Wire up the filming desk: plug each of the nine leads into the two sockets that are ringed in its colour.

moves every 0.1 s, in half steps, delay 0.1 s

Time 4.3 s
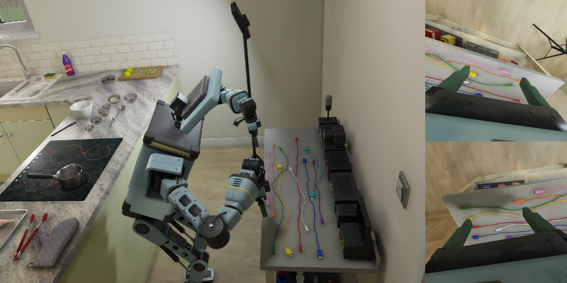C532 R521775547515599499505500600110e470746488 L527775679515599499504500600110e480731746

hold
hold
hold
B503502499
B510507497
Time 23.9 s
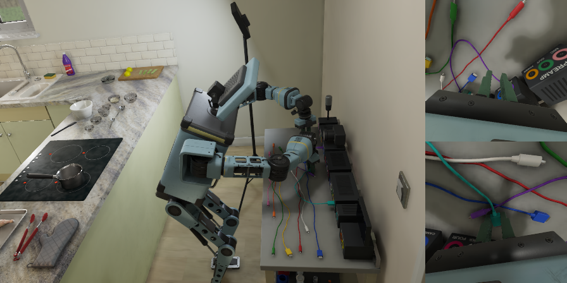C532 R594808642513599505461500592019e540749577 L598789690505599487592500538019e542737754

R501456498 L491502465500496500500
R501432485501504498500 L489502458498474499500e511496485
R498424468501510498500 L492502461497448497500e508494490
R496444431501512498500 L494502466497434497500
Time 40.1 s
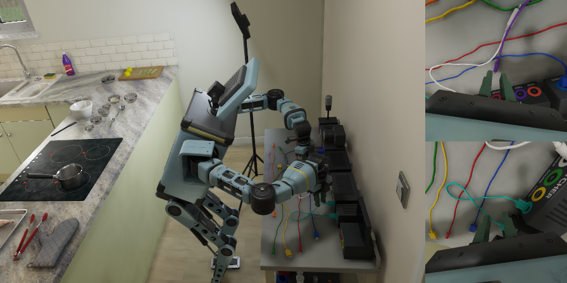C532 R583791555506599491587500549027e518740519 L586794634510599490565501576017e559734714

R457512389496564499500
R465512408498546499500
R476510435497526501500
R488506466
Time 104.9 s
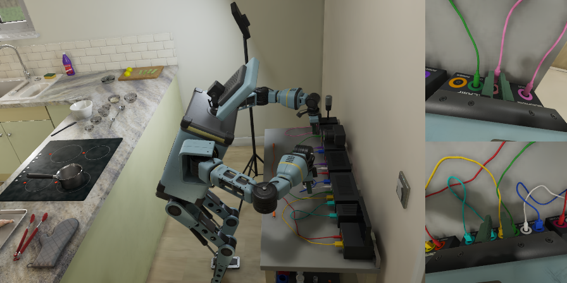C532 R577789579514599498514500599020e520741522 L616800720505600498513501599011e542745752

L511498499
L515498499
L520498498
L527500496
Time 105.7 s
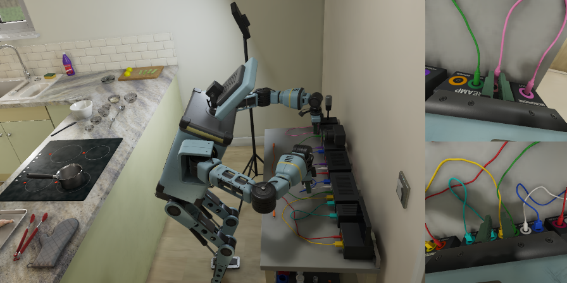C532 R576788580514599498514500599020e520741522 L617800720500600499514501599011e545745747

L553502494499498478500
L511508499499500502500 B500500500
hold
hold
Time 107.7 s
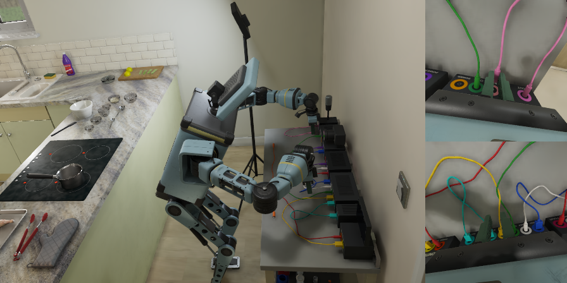C532 R577789580514599498514500599020e520741522 L614800720507600499514501599011e540745754

hold
hold
L502500501
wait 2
L503498499
L509496497499498502500
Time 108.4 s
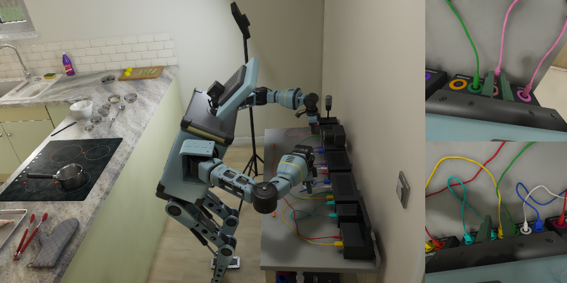C532 R577789580514599498514500599020e520741522 L614800720507600499513501599011e540746754

L518496498
L518498498
L513500498
L511500498
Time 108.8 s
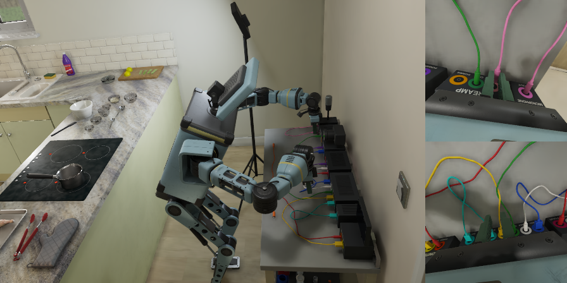C532 R577789580514599498514500599020e520741522 L617799720505600498513501599011e542745751

L511498499
L515500499500500500500
L520500498
L526500498
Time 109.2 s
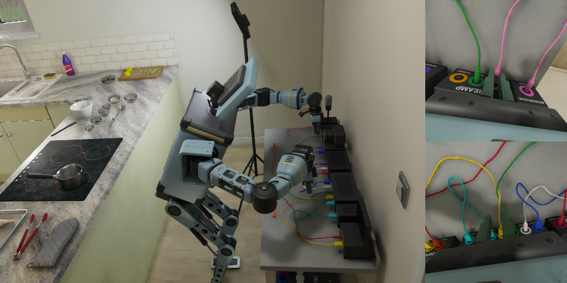C532 R577789580514599498514500599020e520741522 L618799720504600498513501599011e544745749

L526500498500500494500
L532500498
L537500498
L539502496500500487500
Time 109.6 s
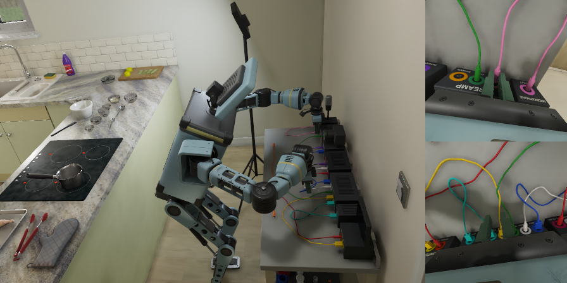C532 R576788580514599498514500599020e520741522 L619799719503600499513501599011e545745746

L539502496498500482500
L539502496498498480500
L530500498498498482500
L520500498499500489500
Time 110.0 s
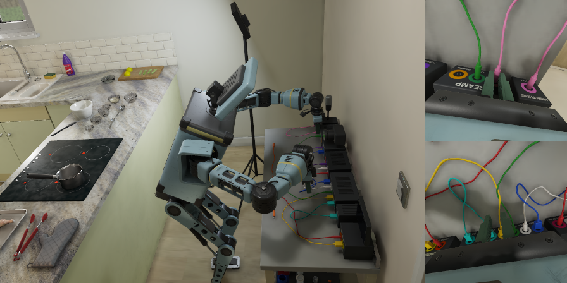C532 R576789580514599498514500599020e520741522 L620799719505600498513501599011e545746747

L511498499499500497500
L504498499500500500500
L500496500501500503500
hold
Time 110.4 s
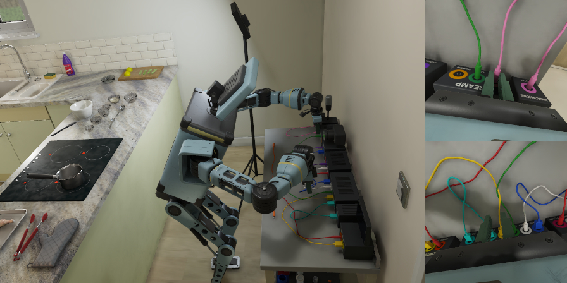C532 R577789580514599498514500599020e520741522 L621799719506600498513501599011e545746748

hold
L501498498500500500510
L500498500500500500508
hold
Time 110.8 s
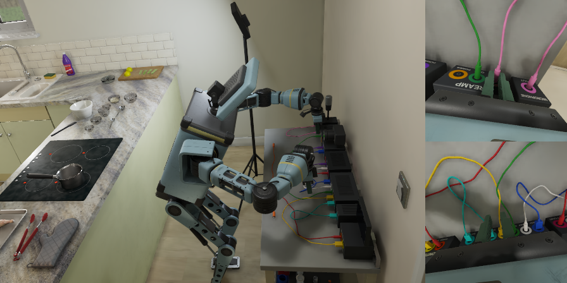C532 R577789580514599498514500599020e520741522 L620799719505600499513501599011e545746747

L500500500
L498498499
L494484500e497486508
L483468501500496500500
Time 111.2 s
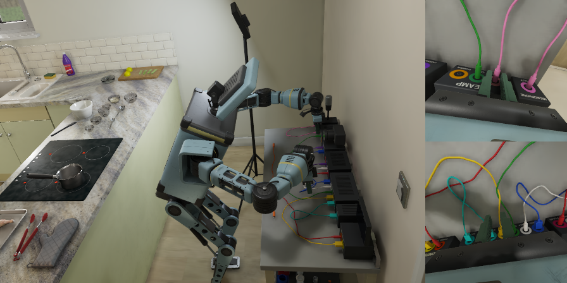C532 R577789580514599498514500599020e520741522 L620799719505600499513501599019e545745748

L453460495500478500500
L424464487499458497500
L408480484501442496500
L405494481501432496500
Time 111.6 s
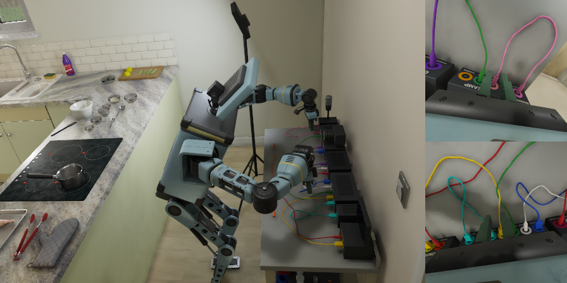C532 R577789580514599498514500599020e520741522 L609791718507600500492501600019e539742756

L410502480501426498500
L415502482501424498500e466494533
L417502483501426498500
L417500483503426499500
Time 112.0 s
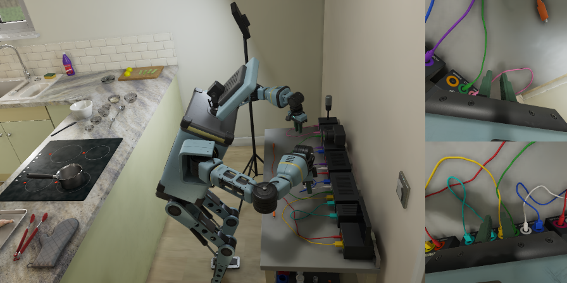C532 R577789580514599498514500599020e520741522 L589791714508600505441501581019e531742765

L415502484503426499500
L411506483503426499500
L405508481503428499500
L402512478504432499500
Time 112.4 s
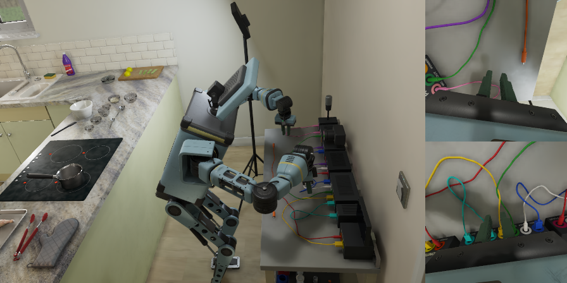C532 R577789580514599498514500599020e520741522 L570792710505599511408501538019e525743769

L418510481502452501500
L439508486500472500500
L467506493
L488504498
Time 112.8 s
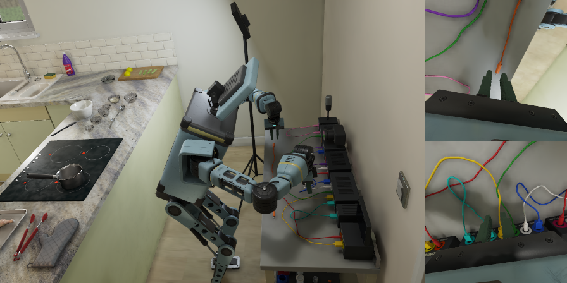C532 R577789580514599498514500599020e520741522 L554794707502599513400501508019e523744770

hold
hold
L496518505499502502500
L494538513501506503500e486502510
L493552515502506501500
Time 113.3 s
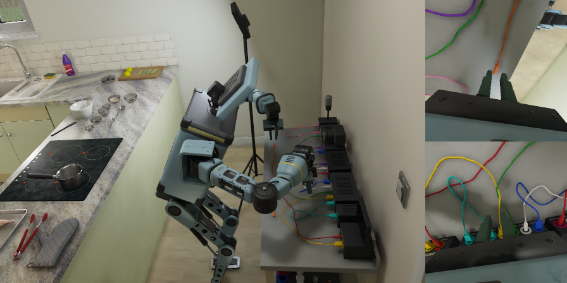C532 R577789580514599498514500599020e520741522 L554795707501599513400500508019e522745771

L496554511500506500500
L496548505
L499532502
L500516500
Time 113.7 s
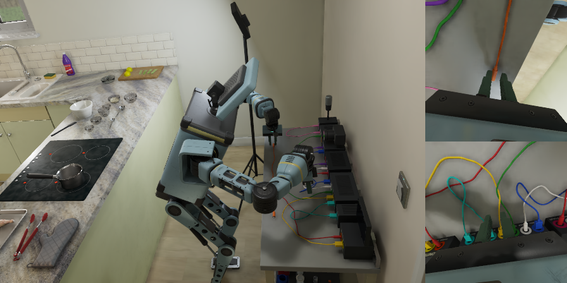C532 R577789580514599498514500599020e520741522 L553806709501599514401500512019e519747772

hold
hold
L500500500500500500481
hold
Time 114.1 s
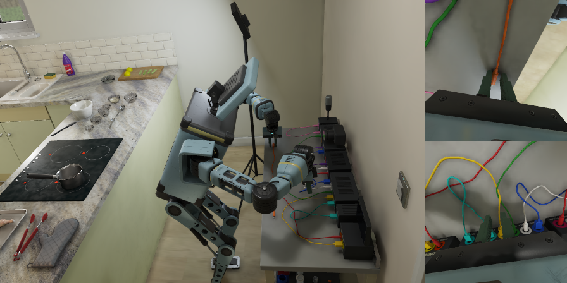C532 R577789580514599498514500599020e520741522 L553808709501599514401500512019e519748772

hold
hold
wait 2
L500482500
L502460501500502500500
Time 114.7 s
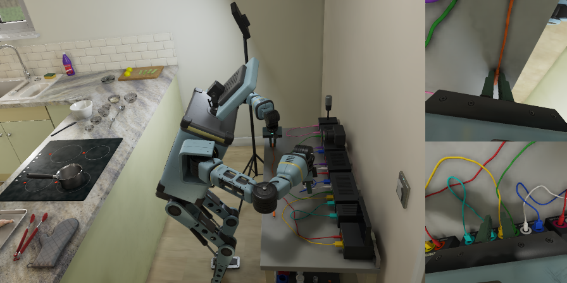C532 R577789580514599498514500599020e520741522 L553808710501599514401500512010e519748772

L509434503500516500500
L523422508500532500500
L551438519500546500500
L581468529500556500500
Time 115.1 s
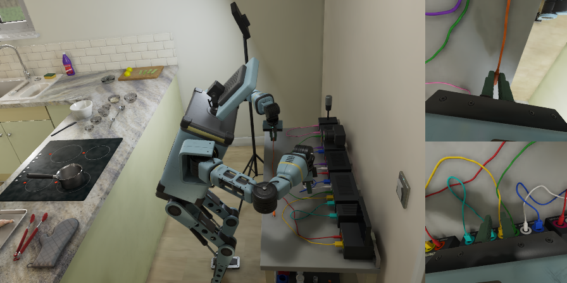C532 R577789580514599498514500599020e520741522 L555796710503599513403500524010e519744773

L598490535500564500500e510488495
L603500539500572500500
L603502539501576498500
L600504534501576498500
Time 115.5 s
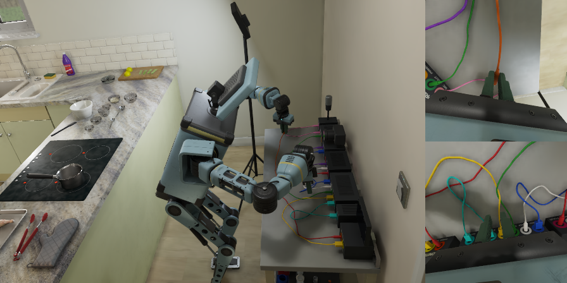C532 R577789580514599498514500599020e520741522 L574791717508599510425500566010e521741772

L594504515501570498500
L586504489501564498500
L572504448501566498500
L560504415501566498500e561504445
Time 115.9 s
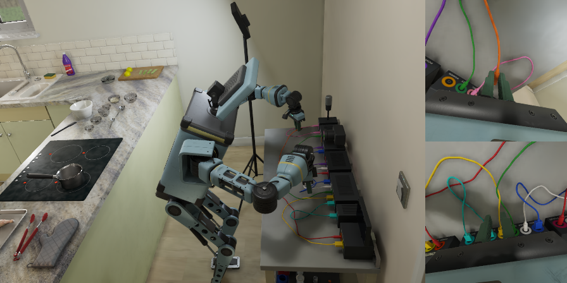C532 R577789580514599498514500599020e520741522 L595792720513599504468500595010e527743767

L556516409499556497500
L553530425498544499500
L542538457500526500500
L527534484
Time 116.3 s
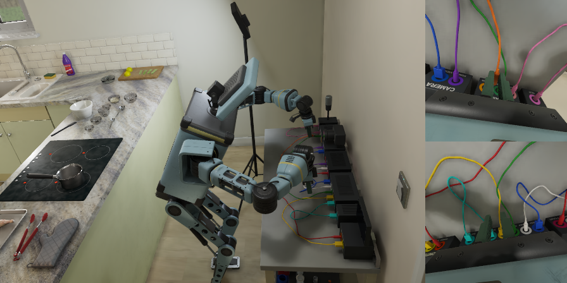C532 R577789580514599498514500599020e520741522 L607795703514599498509501600010e540745754

L511520498
L504508499
hold
hold
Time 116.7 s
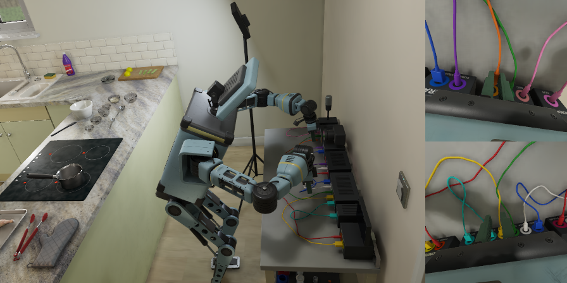C532 R577789580514599498514500599020e520741522 L611800701514599498513500599010e542747751

hold
L506500500
L513498500
L515498499
L513500498
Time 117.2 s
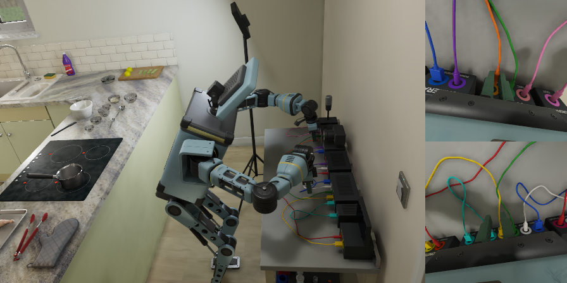C532 R577789580514599498514500599020e520741522 L612800701514599498513500599010e543747750

L511500498
L511500499
L515500499
L520500498499500497500
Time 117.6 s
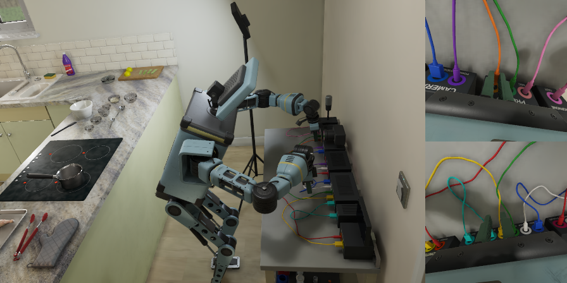C532 R577789580514599498514500599020e520741522 L614800700513599498513501599010e544747748

L527500496
L533502496498500493500
L539504496
L537504498499498489500
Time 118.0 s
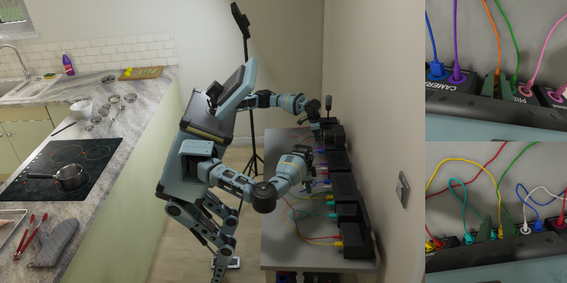C532 R576789580514599498514500599020e520741522 L615800700512599497513501599010e545747746

L532504498500498487500
L533506496499500485500
L533506496498500482500
L533506496496500482500
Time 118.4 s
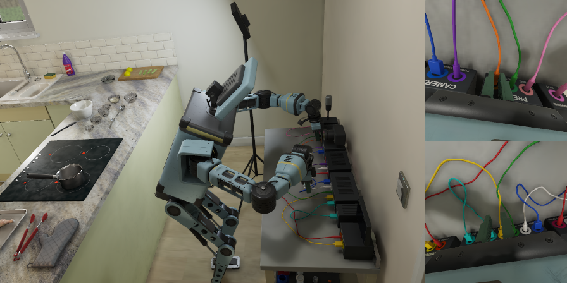C532 R576788580514599498514500599020e520741522 L616800700513599498513500599010e546747745

L524504498498500489500
L515502499499500496500
L509502499498500499500
L504502499499500502500
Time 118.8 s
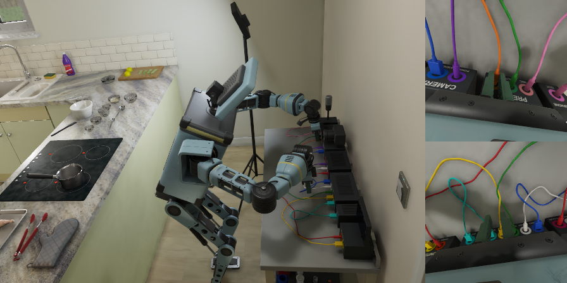C532 R577789580514599498514500599020e520741522 L616800700515599498513500599010e545748747

L503502499
hold
hold
R499500478 L503502499498500499510
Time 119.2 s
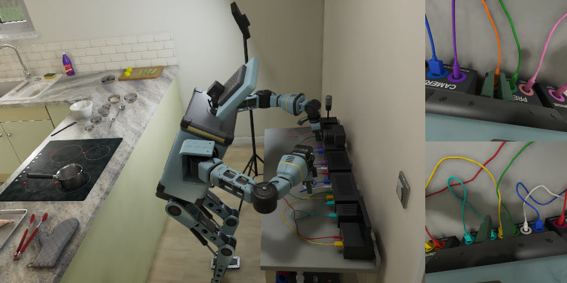C532 R577789580514599498514500599020e520741522 L616800700514599497513501599010e545747747

R495500452 L503502499498500499509
R488502416
R485500387 L500498500
R481500373 L493482502
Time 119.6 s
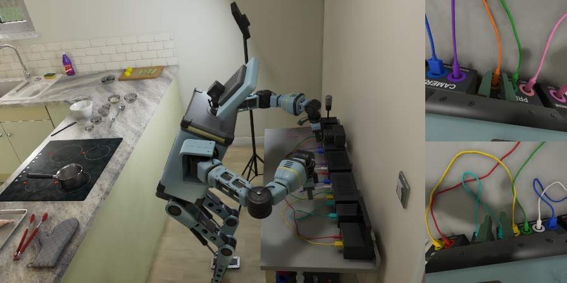C532 R575789566514599498514500599020e514741516 L617800700514599497513501599019e545748747

R481500373e425488447 L484464497e496480513
R486500398e441486461 L467458474500508500500e496478511
R491498425 L448460447500520500500e501484504
R494502460 L436476419502530501500e504494495
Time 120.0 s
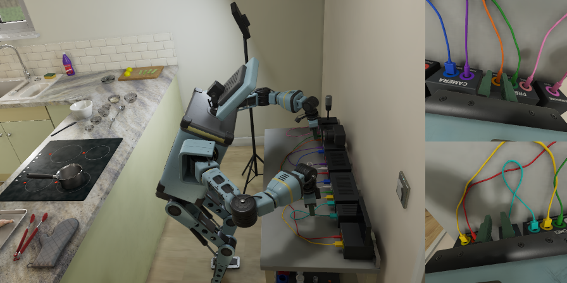C532 R572789542514599499514499599020e499739505 L611793696515599496518501598019e544744749

L429492402500538500500e512502483
R501500498 L426500395499544502500e515508475
L424500394499548502500e520508465
L424500394499552502500e523506457
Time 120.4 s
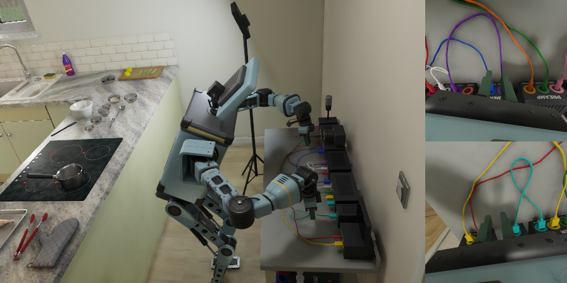C532 R571789539514599499514499599020e496739503 L595790675513599493546501589019e546744746

L424502394499556502500e525506449
L426500395500558500500
L428500395500558500500
L428500395499558502500
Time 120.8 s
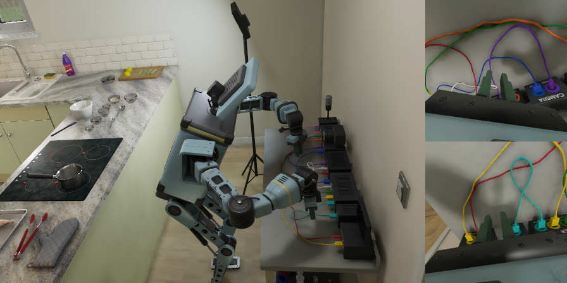C532 R571789539514599498514500599020e496739503 L579791652509599489578500562019e552746735

L426500395499558502500
L423502396500556500500e521500412
L423504396500554500500e517498406
L426504395497550501500e512502403
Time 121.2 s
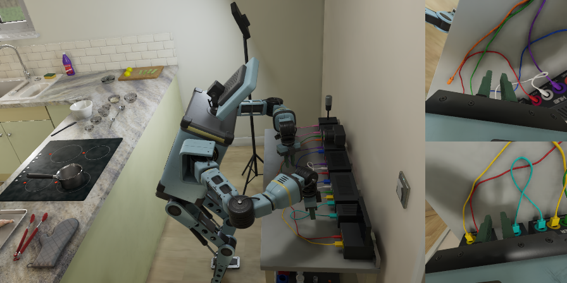C532 R571789539514599498514500599020e496739503 L562791630503599486597500524019e557747717

L427508397497546501500
L428508400500540500500
L433508406500534500500
L444508422500524500500
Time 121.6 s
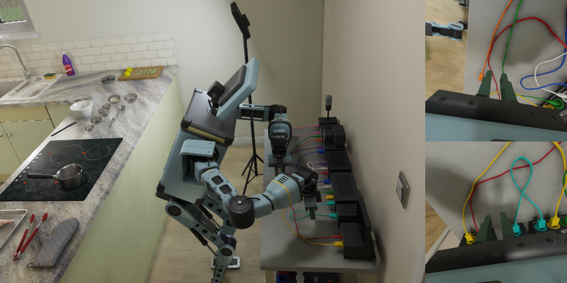C532 R571789539514599498514500599020e496739503 L546792608498599486600501490019e558748695

L462504445498512499500
L480502472
L494502492
hold
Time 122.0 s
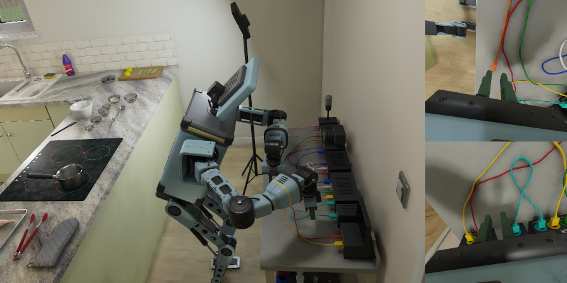C532 R571789539514599498514500599020e496739503 L538793598497599486598500482019e555748681

hold
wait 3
R502500501
hold
R501500503
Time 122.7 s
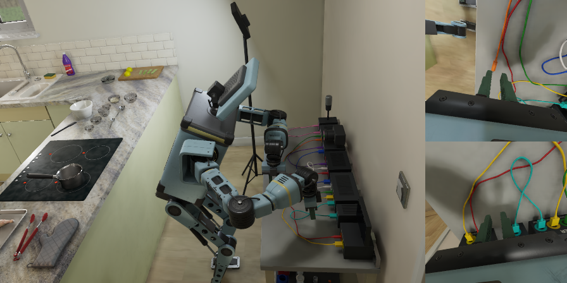C532 R571789539514599499514500599020e496739503 L538794598497599486598500482019e555749681

hold
hold
hold
L497518497500502500500
L494540494500504500500
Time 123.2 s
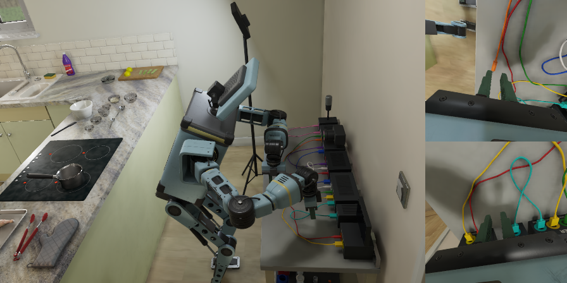C532 R572789539514599498514500599020e496739503 L538794598497599486598500482019e555749681

L491554495500504500500e493522496
L493554496500504500500
L497544497
R500502500 L498532499
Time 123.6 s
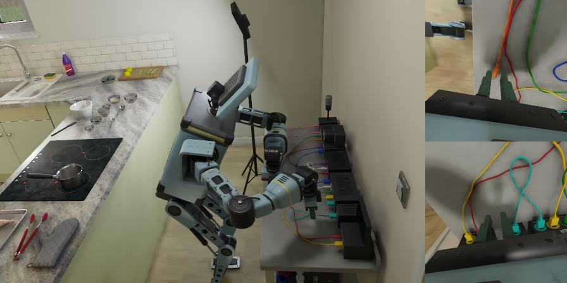C532 R572789539514599498514500599020e496739503 L537804596497599486598500479019e554753680

L500516500
hold
hold
L500500500500500500480
hold
